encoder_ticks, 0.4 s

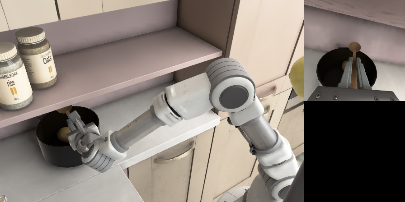R joints -60 28 0 102 -96 59 -58, 494 408 1035, 96 -4 -27, -1 -99 11, 12. Torso joints 181. Camera -182 554 1597, 67 -44 -60, -54 -84 1
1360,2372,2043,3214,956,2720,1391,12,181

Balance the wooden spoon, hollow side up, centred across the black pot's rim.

1391,2353,2039,3236,883,2599,1258,0,181
